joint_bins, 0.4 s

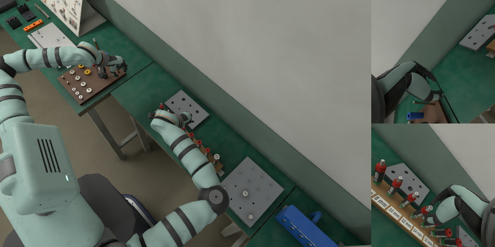R joints 92 33 -70 98 82 -105 117, 552 13 919, 1 1 -100, 100 0 1, 15, tips 13 19 105, 12 59 105, 6 36 59. L joints 51 96 -38 114 92 -67 59, 520 378 952, 0 0 -100, -100 1 0, 17, tips 13 -19 104, 13 -60 106, 5 -37 62. Torso joints 188. Base. Camera 245 -326 1836, 31 33 -89, 72 -69 0

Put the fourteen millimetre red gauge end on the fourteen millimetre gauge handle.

131 133 130 132 134 125 128 54 128 128 128 128 129 128 127 128 129 128 128 128 128 128 128 128 55 128 128 128 128 128 128 128 128 128 128 128 128 128
